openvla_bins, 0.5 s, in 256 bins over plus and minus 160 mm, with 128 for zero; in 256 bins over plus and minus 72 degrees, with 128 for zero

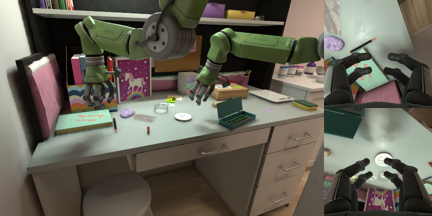R 161 -42 791, -22 76 61, -67 34 -66, 32, tips 18 -26 147, 18 22 147, -18 22 147, -18 -22 147. L -224 -11 676, 2 92 38, -21 38 -90, 33, tips 18 27 131, 18 -21 131, -18 -21 131, -18 21 131. Camera 1108, 2 -93 -37

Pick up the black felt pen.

47 165 72 133 108 133 38 128 129 128 128 128 128 128 128 128 128 128 128 154 147 154 128 192 157 45 128 125 127 128 129 127 128 129 127 128 127 127
